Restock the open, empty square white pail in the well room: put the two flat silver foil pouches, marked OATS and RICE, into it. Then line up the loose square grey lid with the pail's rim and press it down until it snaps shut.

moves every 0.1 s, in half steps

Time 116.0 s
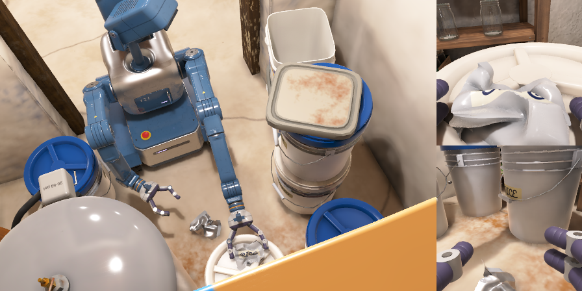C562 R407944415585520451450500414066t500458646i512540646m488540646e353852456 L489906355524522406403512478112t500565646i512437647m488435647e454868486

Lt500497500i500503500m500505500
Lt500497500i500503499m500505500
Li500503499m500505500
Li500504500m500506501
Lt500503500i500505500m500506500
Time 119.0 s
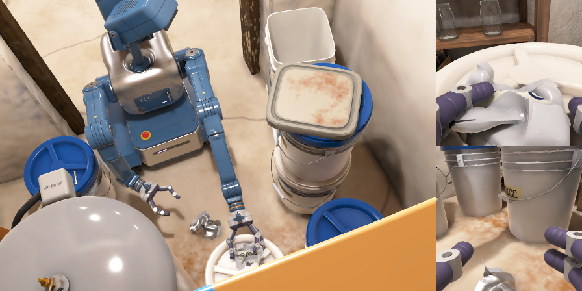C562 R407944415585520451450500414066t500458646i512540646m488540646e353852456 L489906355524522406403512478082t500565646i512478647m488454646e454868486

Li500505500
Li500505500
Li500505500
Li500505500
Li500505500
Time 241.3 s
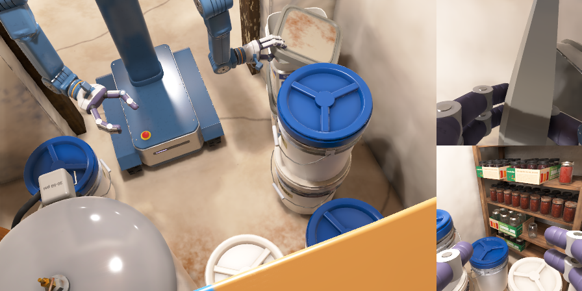C562 R407764415585520451450500414066t500458646i512540646m488540646e353671456 L526814515593513534489599492006t500518643i512496645m488495646e471725492

L499484502502502494500
L499486504504502495500
L499486504504500495500
L499488504
L499490502501500496500t500478490i500523485m500526483
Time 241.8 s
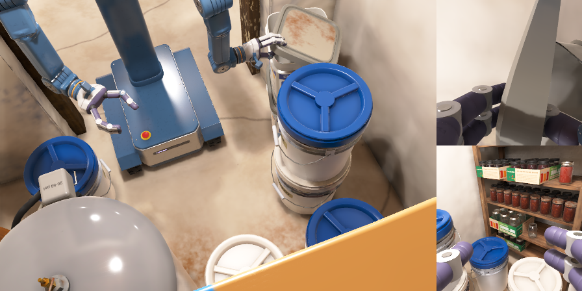C562 R407764415585520451450500414066t500458646i512540646m488540646e353671456 L526811514593509534492600494006t500517642i512495646m488495647e471724492

L499494504501500496500
L499498504
hold
L499496502
L499492502503500497500
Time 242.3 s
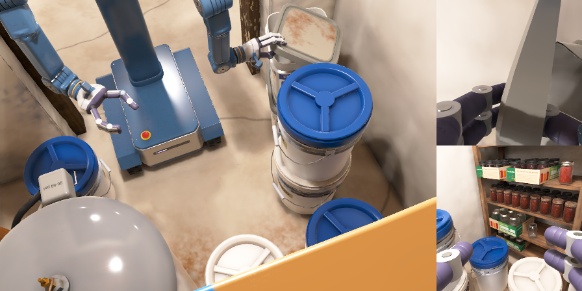C562 R407764415585520451450500414066t500458646i512540646m488540646e353671456 L526811514594508534493600494006t500517642i512495646m488495646e471724492

L499486504504500495500
L499486504504500493500
L499486502
L499486504504500495500
L499484504504500495500
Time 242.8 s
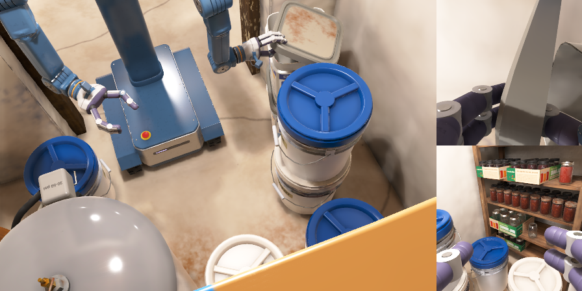C562 R407764415585520451450500414066t500458646i512540646m488540646e353671456 L526808514594504535497600497006t500517642i512495646m488495646e471724492

L501486504504500493500t500479491i500524484m500527482
L501486503503500492500
L499486504502500494500
L499486504504500495500
L499486504504500495500
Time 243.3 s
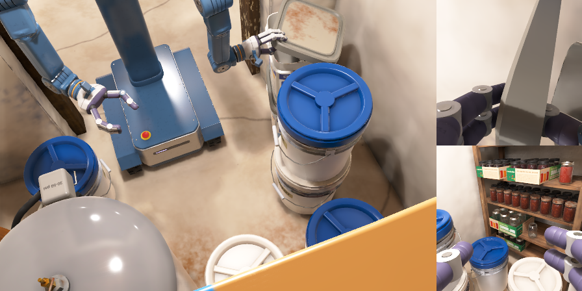C562 R407764415585520451450500414066t500458646i512540646m488540646e353671456 L526804514594500535501600500006t500517642i512495646m488495646e471723492

L499486504504500493500
L499486502504500493500
L499488502
hold
hold
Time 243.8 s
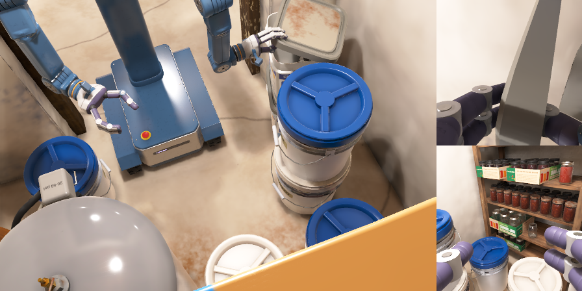C562 R407764415585520451450500414066t500458646i512540646m488540646e353671456 L526802514594496535504600502006t500517642i512495646m488495646e471723492

hold
L502502507499494497500
L502506511499488496500
L504508512498486495500t500480492i500525483m500528481
L504508512497484497500
